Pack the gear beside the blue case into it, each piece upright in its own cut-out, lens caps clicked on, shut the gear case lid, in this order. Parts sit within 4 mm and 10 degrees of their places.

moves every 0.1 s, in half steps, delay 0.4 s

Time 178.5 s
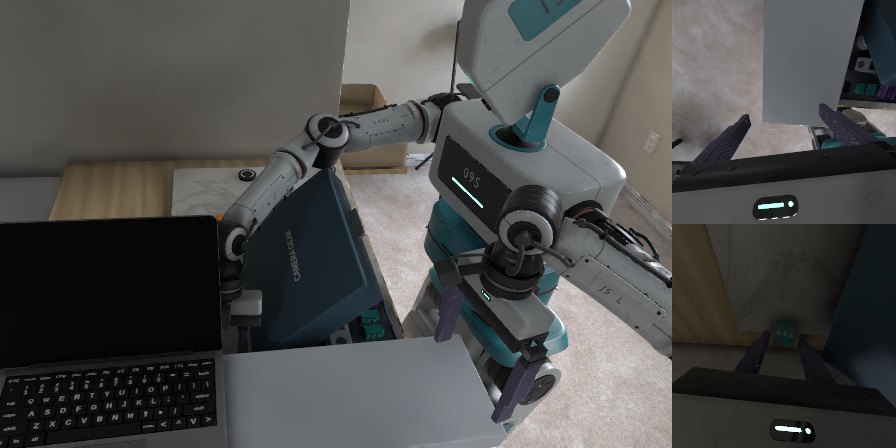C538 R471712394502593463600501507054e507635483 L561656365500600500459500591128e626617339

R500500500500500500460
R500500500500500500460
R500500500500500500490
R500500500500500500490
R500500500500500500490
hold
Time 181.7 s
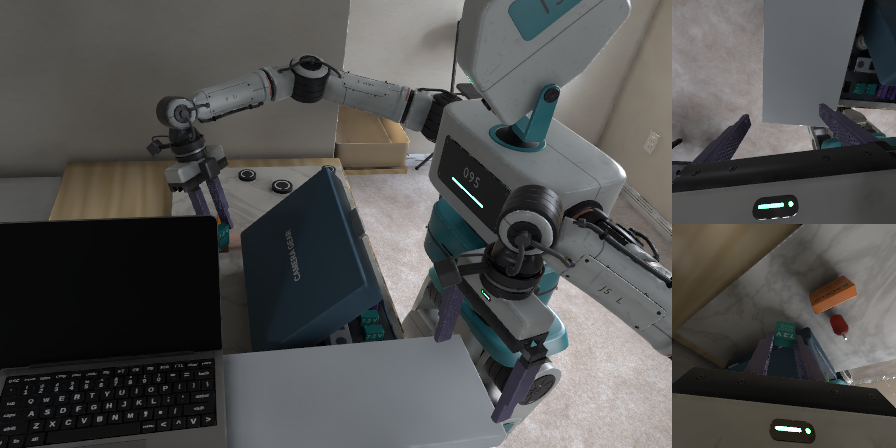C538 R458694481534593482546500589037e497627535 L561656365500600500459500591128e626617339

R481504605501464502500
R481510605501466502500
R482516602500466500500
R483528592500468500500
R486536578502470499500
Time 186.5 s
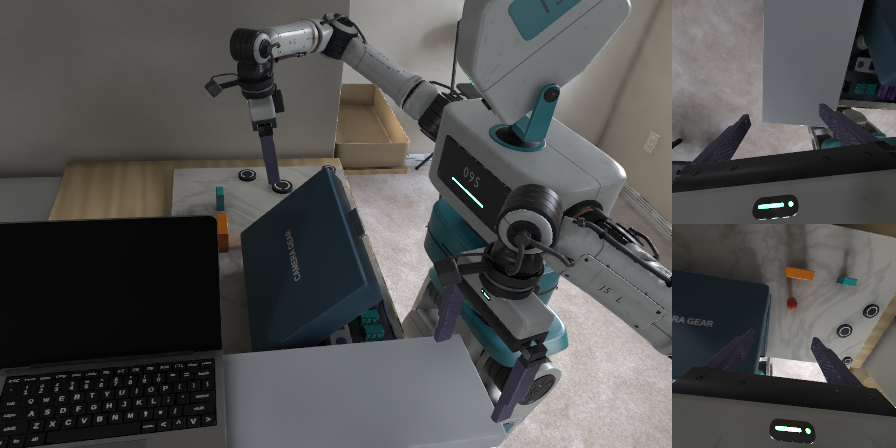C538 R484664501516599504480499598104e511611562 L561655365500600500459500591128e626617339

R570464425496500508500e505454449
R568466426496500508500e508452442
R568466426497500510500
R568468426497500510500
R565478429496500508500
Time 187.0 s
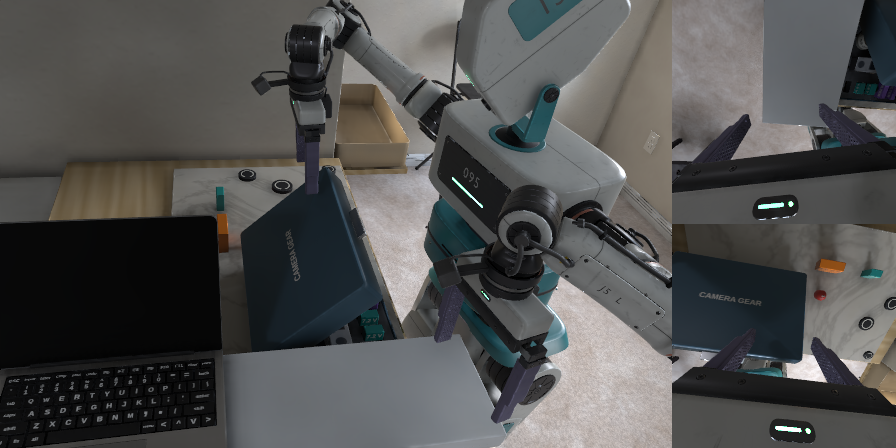C538 R505653478505600502480499598104e511598549 L562655365500600500459500591128e626617339

R558494438496500508500
R538520458
R518540479
R504542494
R500530500
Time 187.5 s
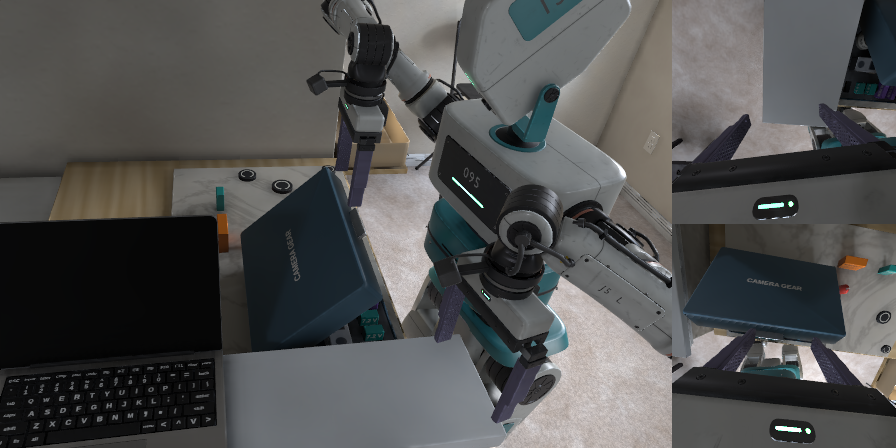C538 R523646458496600500481499598104e516586531 L562656365500600500459500591128e626617339

R500516500
hold
hold
hold
R500510500
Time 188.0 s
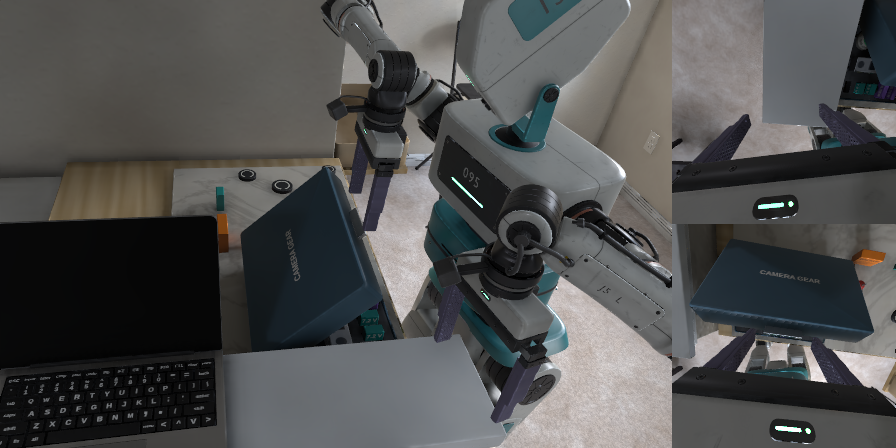C538 R527654454495600499481500598104e514587528 L561655365500600500459500591128e626617339

R500520500
R501526502
R500526500
R498518501
R500510500e502498499
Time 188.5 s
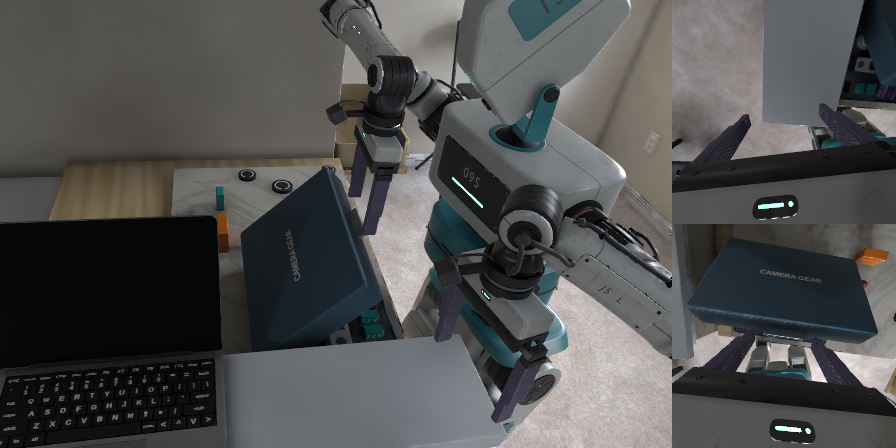C538 R527656454495600499481500598104e514588528 L561656365500600500459500591128e626617339

hold
R500502500
hold
R500500500500500500460
R500500500500500500460
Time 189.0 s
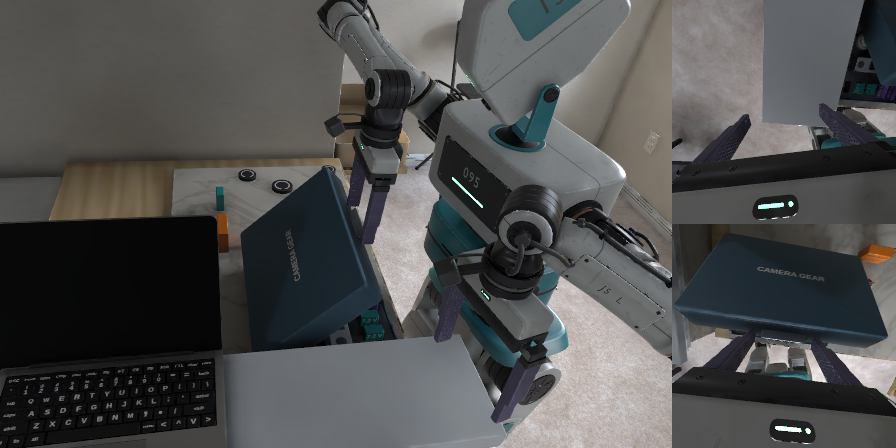C538 R527661454495600499481500598104e513589527 L561656365500600500459500591128e626617339

R500500500500500500460
R500500500500500500460
R499500503500500500490
R499500503500500500490
R499500503500500500490
hold
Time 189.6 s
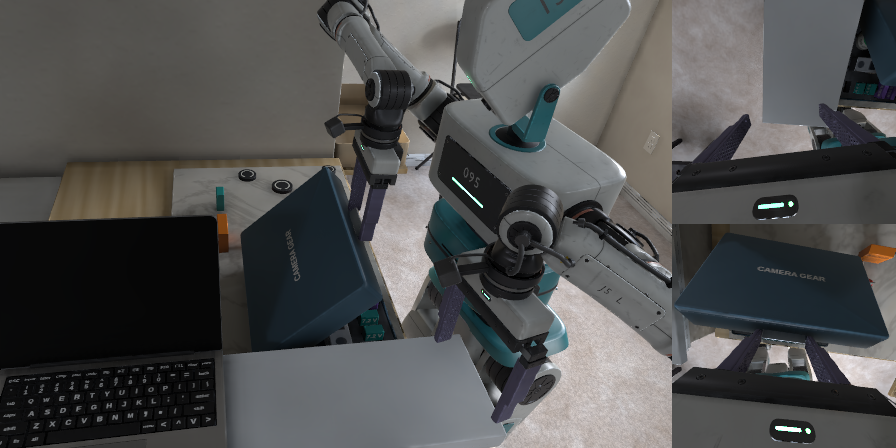C538 R527661453495600498481500598080e513589527 L561656365500600500459500591128e626617339

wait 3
R488488502502500499500
R474476499
R456464495
R442458492
R430456490
R423456488
R416462486
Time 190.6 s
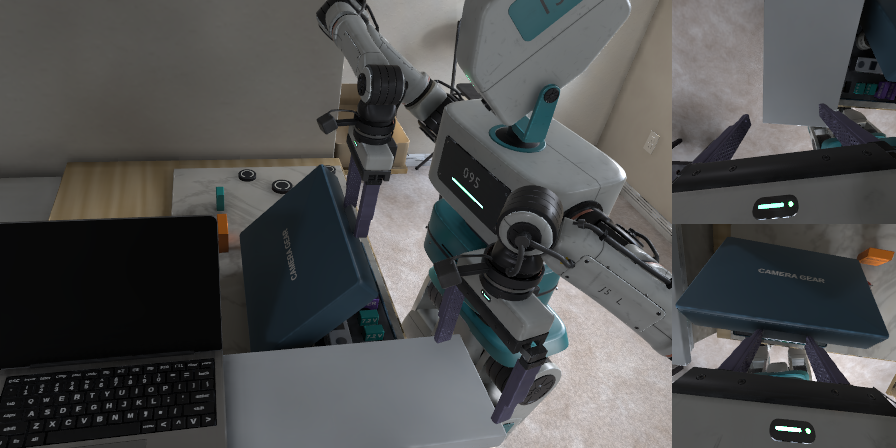C538 R524658453496600499481500598080e512589527 L561656365500600500459500591128e626617339

R413468485
R412474486
R412482486
R411488484
R411494484
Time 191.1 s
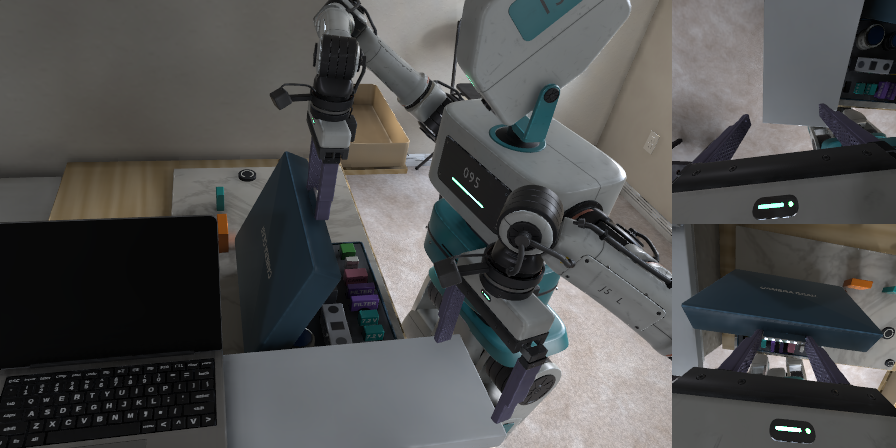C538 R504647449497600499481500598080e511591524 L561656365500600500459500591128e626617339

R413502485
R420506487
R434510488
R446510492
R462508495
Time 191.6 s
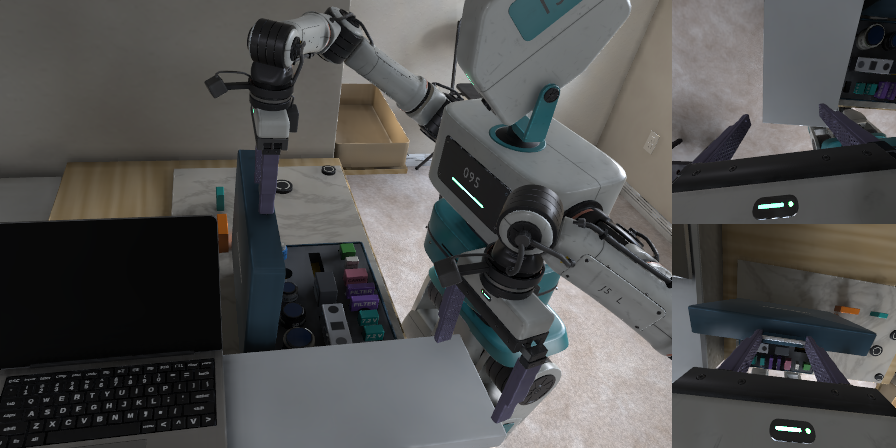C538 R478644444496600499481500598080e509596511 L561656365500600500459500591128e626617339

R473506497
R485504499
hold
hold
hold
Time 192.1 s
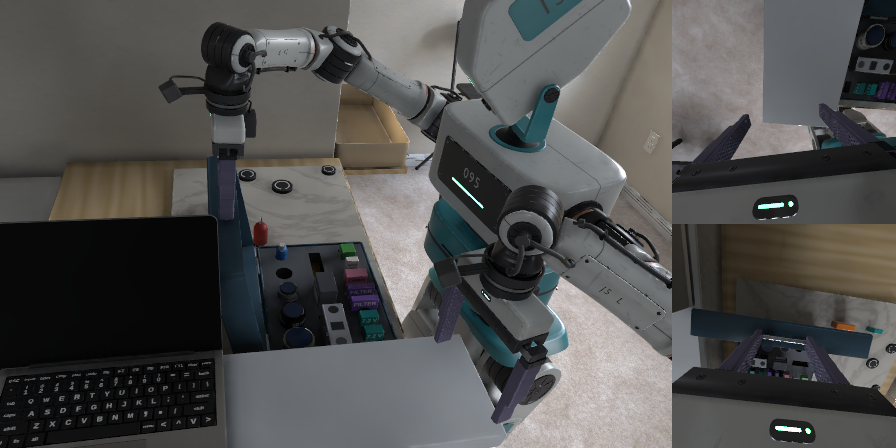C538 R465646441496600499481500598080e509600501 L561656365500600500459500591128e626617339

R499500503501500502524
hold
hold
hold
hold
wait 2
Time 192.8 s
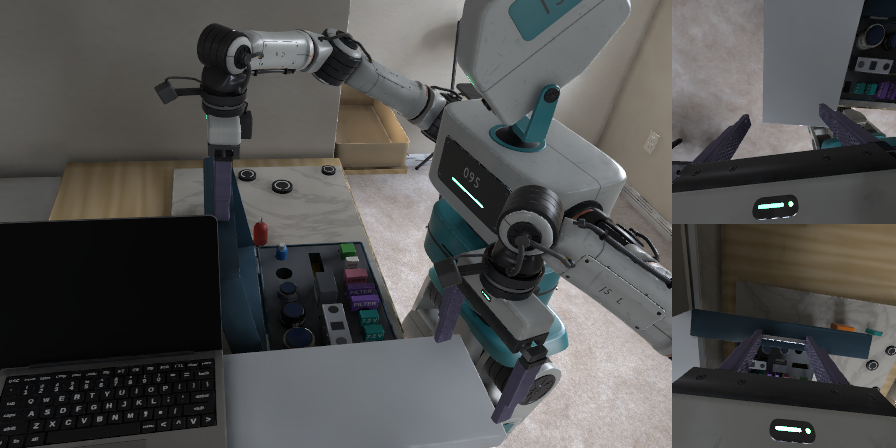C538 R464646442495600499481500598094e509601501 L561656365500600500459500591128e626617339

hold
R503484503
R506468511
R516472530501500502500
R526488554500500504460e496472587
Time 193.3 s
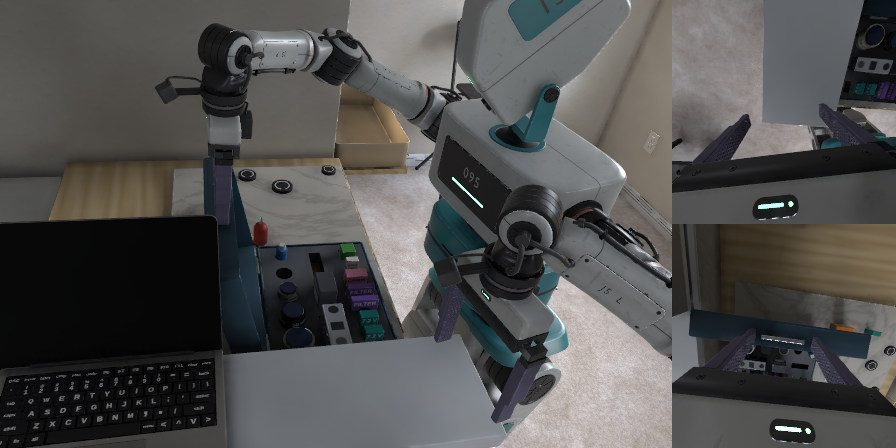C538 R465646442495600499481500598104e509600501 L561656365500600500459500591128e626617339

R535512572498500505460e492478618
R540532579498500505460
R535548579500498504460
R529556579500500504473
R522562577500500504500
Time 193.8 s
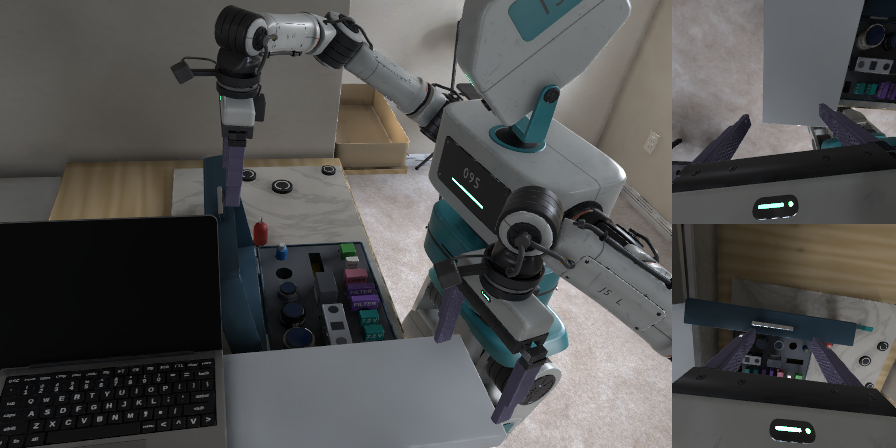C538 R470642452491600499481500598099e509595518 L561656365500600500459500591128e626617339

R515568575500500504500
R507572572500500504500
R502574568500500504500
R499576566500498506500
R494576564500500506500e518540566
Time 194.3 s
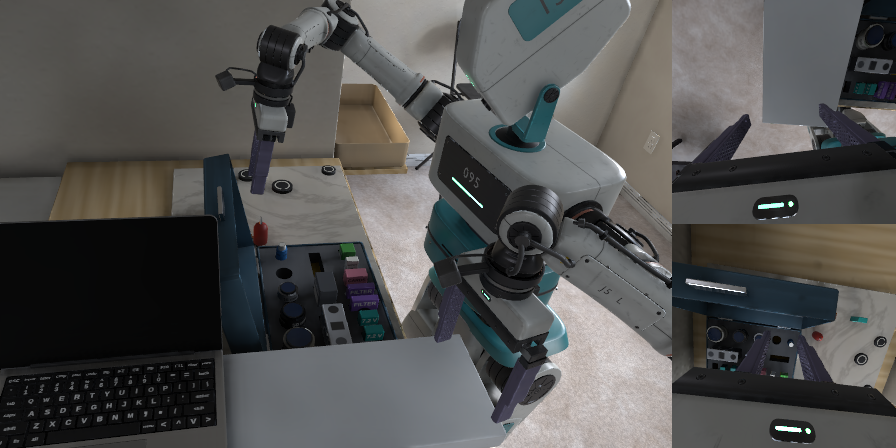C538 R477658474485599497481500598050e509601547 L561655365500600500459500591128e626617339

R492576565500500504500e521542563
R491576563498500505500e524548559
R493572556498500507500
R493564550
R494554541501500504500
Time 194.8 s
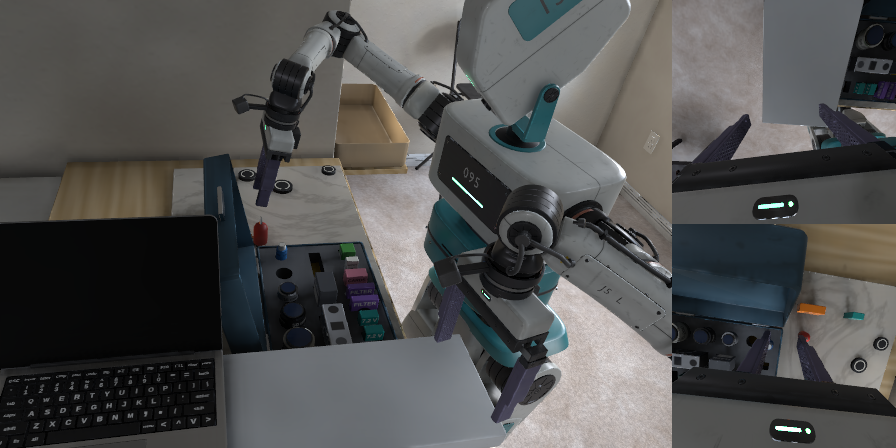C538 R476679492480598496480500598050e513613566 L561655365500600500459500591128e626617339

R495542532500500504500
R498532522
R499522513
R498512505
R498504501
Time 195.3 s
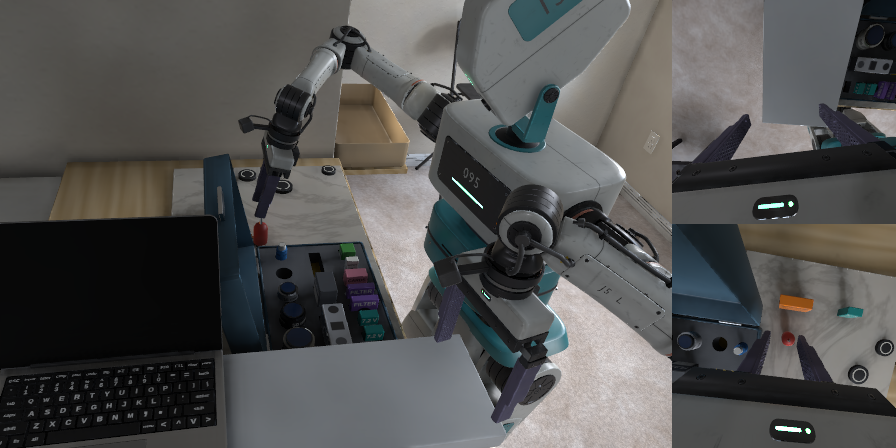C538 R475696505475597495480500598050e519624578 L561656365500600500459500591128e626617339

R500500500
hold
R500500500
R501510502
R501522504
R503534501
